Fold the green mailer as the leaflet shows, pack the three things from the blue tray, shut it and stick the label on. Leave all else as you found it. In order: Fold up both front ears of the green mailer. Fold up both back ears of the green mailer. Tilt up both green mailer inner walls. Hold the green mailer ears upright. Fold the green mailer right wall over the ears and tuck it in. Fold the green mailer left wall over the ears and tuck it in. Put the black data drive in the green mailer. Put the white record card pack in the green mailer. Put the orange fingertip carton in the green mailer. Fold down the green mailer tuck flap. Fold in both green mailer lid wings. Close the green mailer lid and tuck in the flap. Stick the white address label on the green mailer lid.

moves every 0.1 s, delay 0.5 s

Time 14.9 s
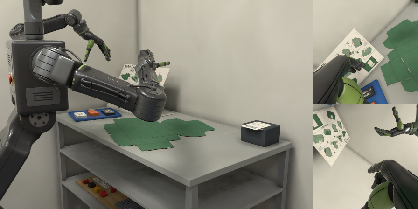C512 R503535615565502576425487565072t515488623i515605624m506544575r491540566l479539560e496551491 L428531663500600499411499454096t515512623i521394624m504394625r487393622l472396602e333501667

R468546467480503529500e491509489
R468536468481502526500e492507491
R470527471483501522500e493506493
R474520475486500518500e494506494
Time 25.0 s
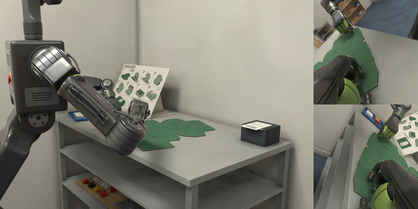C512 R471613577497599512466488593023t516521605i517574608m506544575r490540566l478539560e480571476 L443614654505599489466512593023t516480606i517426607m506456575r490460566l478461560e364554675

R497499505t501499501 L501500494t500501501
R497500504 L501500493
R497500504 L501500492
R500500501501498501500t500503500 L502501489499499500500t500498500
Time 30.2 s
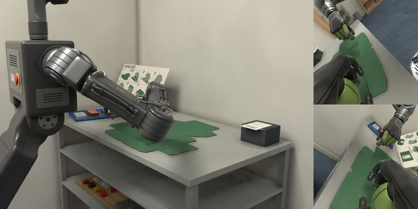C512 R481598579494600508444490583024t517520606i516575608m506543574r491540566l478539559e501564483 L446600629506599491443511581025t516481606i516426607m506457575r490460566l478461559e358552664

R512503481 L499504500
R525508463501500500500 L500508499500501499500
R531510455502500501500 L501509498499501499500
R528509457 L501508498
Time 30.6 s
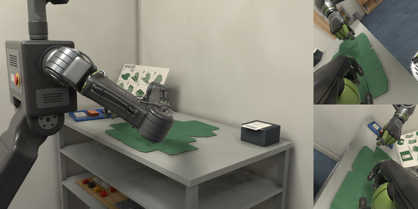C512 R481599579494599508445490583024t517520606i516575608m506543574r491540566l478539559e501564483 L447599629506599491443511581025t516481606i516426607m506457575r490460566l478461559e359552664

R517505474 L501505499
hold
hold
R499499501
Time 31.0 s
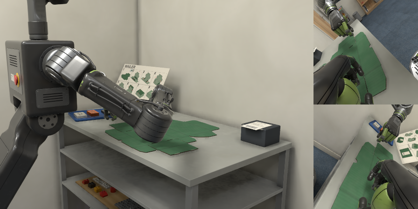C512 R488601569494599509445489582024t517520606i516575608m506543574r491540566l478539559e499562475 L447602629507599490444512582025t516481606i516426607m506457575r490460566l478461559e359553664

L499499499
hold
hold
L499499499
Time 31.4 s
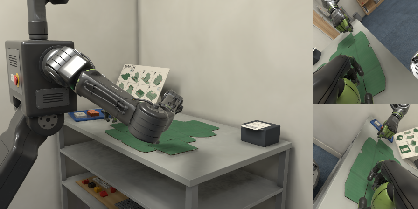C512 R494603560493599510444488582024t517520606i516575608m506543574r491540566l478539559e497558465 L448604629507599490444512582025t516481606i516426607m506457575r490460566l478461559e359554664

hold
hold
R498512498 L499511499500501499500
R498524496501499499500 L499523498
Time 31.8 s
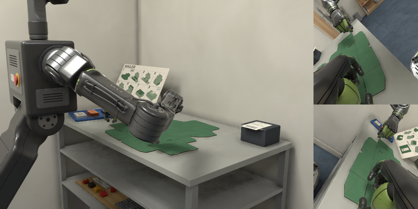C512 R494603560493599510444488582024t517520606i516575608m506543574r491540566l478539559e497558465 L447604628507599490444512582025t516481606i516426607m506457575r490460566l478461559e359554664

R498525498 L500524498
R498518500 L501517499
R499509500 L500509499
R499502499
Rt500499501
hold
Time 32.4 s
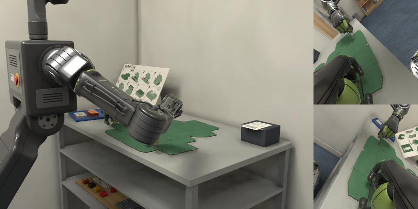C512 R494608559493599510444488582024t517520606i516575608m506543574r491540566l478539559e496560465 L447609628507599490445513582025t516481606i516426607m506457575r490460566l478461559e359556663

hold
R498501502 L501501496t501501501
R496500505t500498501 L503500494
R495500506500500501500 L504500493
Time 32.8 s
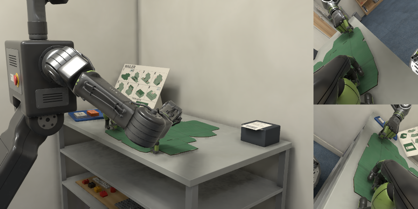C512 R494613559494599511444488582023t516520606i516575608m506543574r491540566l478539559e495562465 L448613628508599490444513582024t516480606i516426607m506457575r490460566l478461559e360558662

R495500505t500499501 L503500493
R496500503
hold
R497501502t500502500 Lt500498500
Rt500503500
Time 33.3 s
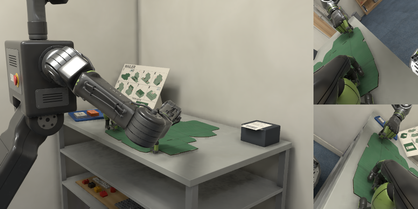C512 R493613560494599510444488582024t516519606i516575608m506543574r491540566l478539559e495562466 L448613627507599490444512582025t517481606i516426607m506457575r490460566l478461559e360559662

Lt500497499
R497500501t501504499 L500500497t500496499
R497499500 L500499497
R497496500t501505499 L500496497
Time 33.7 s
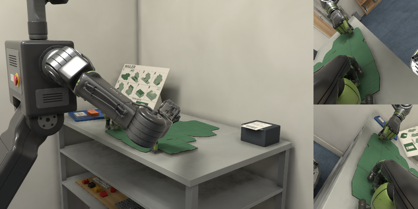C512 R493612562494599510444489582027t517517607i516575608m506543574r491540566l478539559e495562467 L449613626507599491444512582027t517483607i516426607m506457575r490460566l478461559e361559662

R497493501t500505499 L500493497t501495499
R497491501t499506498 L500490496t500495498
R497491501 L500491496
R497493502t499507497 L501493496t499494498
hold
Lt499494497
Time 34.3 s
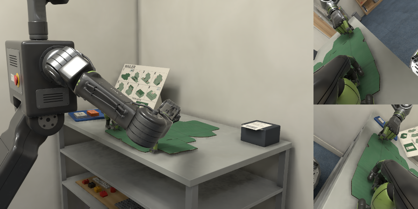C512 R492612562494599510444488582027t518517607i516575608m506543574r491540566l478539559e495562467 L449613626507599490444512582027t517483607i516425607m506457575r490460566l478461559e361559662

Rt500507496 L501498496
R497498502500500500500 L501498496501500501500t499493497
R496499503496500497500t500507496i500499500 L501499495505500504500t500493496
R496499503491500494500t500506496 L501500495509500506500i500500501
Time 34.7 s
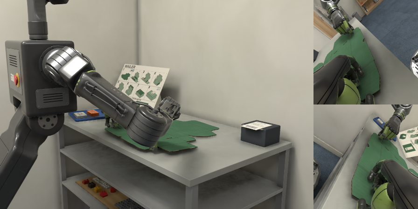C512 R492610561494599510444488582026t517517607i516575608m506543574r491540566l478539559e496561466 L449610626507599490444512582026t518482607i516425607m506457575r490460566l478461559e361558662

R496498504490500493500 L502499495510500507500
R496498504491500493500 L503498495509500506500
R495497504493499495500t499504497 L502496494507500504500
R495495504496500497500 L502494493504500502500i500500499
R495493505t499503497 L502492493t500496496
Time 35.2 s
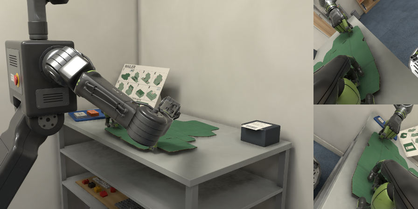C512 R493610561496600507444492582024t519519607i516575608m506543574r491540566l478539559e496561467 L449611626504600494444508582026t518482607i516425607m506457575r490460566l478461559e362558663

R494492504 L502492493500501500500
R494494504500499501500
Rt499502498 L502498494t499497497
R496499503 Lt499498498
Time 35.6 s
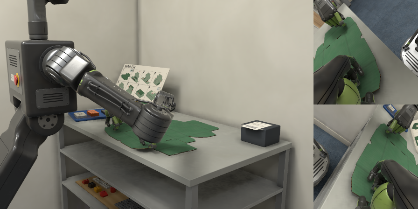C512 R493610561505600493444509582023t520521606i516574608m506543574r491540566l478539559e499561472 L449611627495600507444491582024t519480606i516425608m506457575r490460566l478461559e367557663

Rt499502498
R496498503501500500500t499502498 L502497494
R494491506504500502500 L504490491496500498500t500498498
R491483509507500505500t499502498 L506483487493500495500
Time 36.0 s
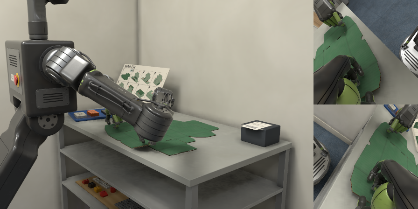C512 R493608561507599491444511582023t519521605i516574608m506543574r491540566l478539559e500560474 L449608626495599509444489582023t519479605i516425607m506457575r490460566l478461559e368557664

R489481512509500506500t499502498 L507482485491500494500t500498498
R489484513509500506500e501499500 L508485483490500494500
R488487514508499506500 L509488482491501494500t500499499e503502499
R487490516508499506500t500500499 L510491481492501495500
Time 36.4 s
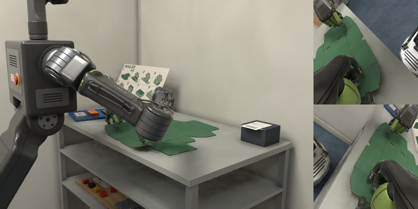C512 R492607562506599492444510582024t520520606i516574608m506543574r491540566l478539559e500560474 L449608626495599509444490582024t519480605i516425607m506457575r490460566l478461559e369557664

R486494517t501499500 L512495480495500497500
R486499518502500502500t501498501 L512500479497500499500t501502500
R485505519502500502500t501497501 L512506479498500499500t501503501
R485512519503500503500t501496501 L513513479497500498500t501504502
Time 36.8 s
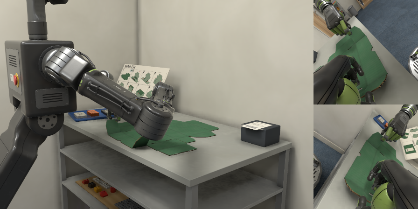C512 R489599567499600504444496583022t519521605i516574608m506543574r491540566l478539559e500559473 L453599621503600496444505582023t519479605i516425607m506457575r490460566l478461559e368556664

R486518517505500504500t502495502 L512518481494500497500t501506502
R487519516508501506500t499495502 L511518483491500495500t498505502i500504500
R490515513509501506500t498502501i501496499m500500499r500501499 L508515486491500494500t497497500i501504499m500500499
R492515508509500505500t497504500m500500497r500501498l500501498 L505516489492500493500t497496500m500500497r500499498l501500498
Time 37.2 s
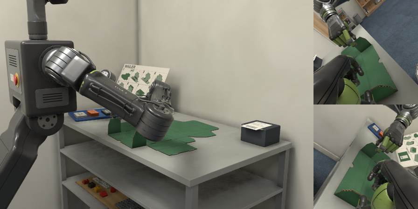C512 R483596575494599510444488582021t519523604i516574608m506543574r491540566l478539559e501561478 L458596612507599490445512582021t519477604i516425607m506457575r490460566l478461559e372558663

R494516506508500504500i501496499r500500497 L503517492493500494500t498494499i500502499
R495516505506500504500t499505499i500498499m500500497r499500497l501501498 L503515493495500496500t499495500i500502500m500500497r500500497l500500498
R496510504t500506499i500497499m500500498l501500498 L503508495497500498500t500494499i500502500m500500498r500500498l500499498
Rt500507499i500497500m500500498r500501498 L501504496t500493499i500502500m500500498r500500498
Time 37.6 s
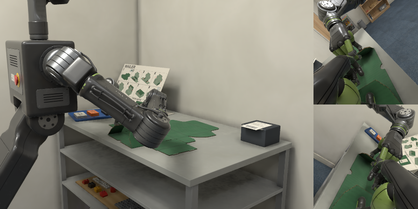C512 R478603583487597519445477580025t519518606i516574608m506543574r491540566l478539559e498568482 L464603604512597481446523581025t519482606i517427607m506457575r490460566l478461559e376565660

Rt501508499i501496500m500500498 Lt501491499i501503500m500500498r499499498l500499498
Rt501501501i499505503m500500504r500499503l500500502 Lt500499501i499495502m500500504r500500502l500500502
Ri499507502r500499505 L501503496t501501501i499493502r500499503l500500502
Ri499508502r500499503 Li498492502
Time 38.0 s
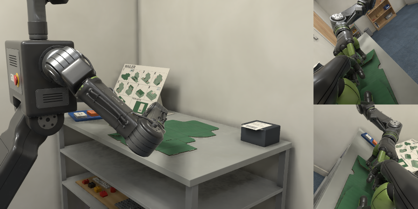C512 R476609585481594529447465577017t517522606i518566606m506543571r490540563l479540557e493574481 L465609602519594472447534578016t517477606i518435606m506457571r490460563l479461557e373571656

R498499501t500496501i498510501r500500502l500500502 L500500496500500500500t500504502i499490502r500500502l500500501
R500485497496500497500t500495501i499510500 L498487500504500503500t500505501i499489501
R503469493492500495500t500492501i499512500 L495470504508500505500t499508501i498488500
R507460488490499493500t500492501i499511499 L491460510510500507500t499508500i499489499r500501501l500501501
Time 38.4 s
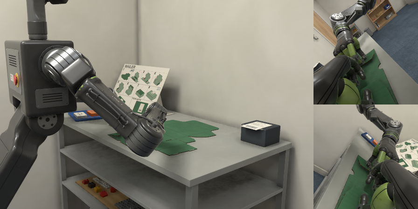C512 R476609586481594528447466578012t517526606i518564607m506543572r490540563l479540557e493574481 L465610602519594472447534578012t517473605i518436607m506457572r490459563l479460557e373571656

R512462483489499493500t499496499i499507499 L488462517510500507500t499503500
R522471484492500495500t499500499i500499500 L492471526508500505500i500502500
R531482487495500497500i500495500 L499482533505501504500t500498500i501506500e502481509
R539494491497500498500i501494500 L507493539l501500500
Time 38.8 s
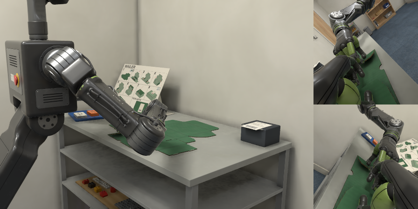C512 R477605584483595526446469579020t517523607i517572608m506543574r490540566l478540559e494573480 L465606603517595475446530579020t517477607i516427609m506457574r490459565l478460558e374570657

R545501495498500499500 L512500543501500501500
R546504498 L514504543i500501500
R545505500499500499500 L516504542501500500500
R543508503 L518507539
